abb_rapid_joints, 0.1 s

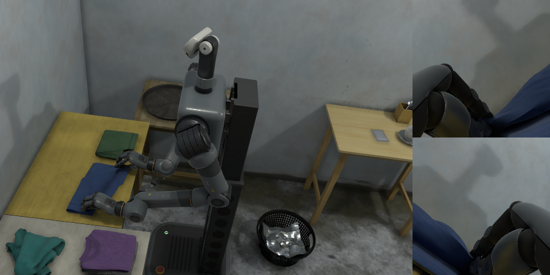R joints -3 30 -71 88 -93 -77 122, 387 -53 37, 82 -7 -57, 57 -5 82, 0, tips 16 38 123, 24 51 125, 6 51 126, -13 49 121. L joints -33 -1 -15 101 -4 19 -3, 465 195 36, 79 -6 -61, -61 5 -79, 0, tips 14 -38 123, 24 -52 126, 6 -54 126, -13 -49 121. Torso joints 713. Base. Camera 63 1248 1384, -3 -76 -65, -99 -6 12
T_ROB_R: MoveAbsJ [-2.9,29.9,-71.3,88.2,-92.7,-77.1,122.2], vmax, fine, tool0;
T_ROB_R: g_MoveTo 0.0;
T_ROB_R: Set_thumb [15.8,38.3,123.3];
T_ROB_R: Set_index [23.8,51.3,125.2];
T_ROB_R: Set_middle [5.6,51.4,125.8];
T_ROB_R: Set_ring [-12.8,49.3,121.0];
T_ROB_L: MoveAbsJ [-32.9,-1.1,-15.2,101.1,-3.8,18.9,-2.9], vmax, fine, tool0;
T_ROB_L: g_MoveTo 0.0;
T_ROB_L: Set_thumb [13.9,-37.6,123.0];
T_ROB_L: Set_index [23.9,-52.4,125.5];
T_ROB_L: Set_middle [5.6,-54.1,125.6];
T_ROB_L: Set_ring [-12.8,-49.4,120.9];
Set_torso [713.1];
Set_base [0.0,0.0,0.0];

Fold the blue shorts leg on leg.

T_ROB_R: MoveAbsJ [-3.2,30.3,-71.0,89.8,-91.7,-76.3,120.8], vmax, fine, tool0;
T_ROB_R: g_MoveTo 28.1;
T_ROB_R: Set_thumb [16.8,18.3,123.4];
T_ROB_R: Set_index [25.8,74.3,125.2];
T_ROB_R: Set_middle [5.6,74.4,124.8];
T_ROB_R: Set_ring [-14.8,75.3,123.0];
T_ROB_L: MoveAbsJ [-33.4,-1.3,-15.4,102.3,-4.2,17.4,-2.9], vmax, fine, tool0;
T_ROB_L: g_MoveTo 26.7;
T_ROB_L: Set_thumb [16.9,-18.6,123.0];
T_ROB_L: Set_index [25.9,-73.4,125.5];
T_ROB_L: Set_middle [5.6,-72.1,124.6];
T_ROB_L: Set_ring [-14.8,-77.4,121.9];
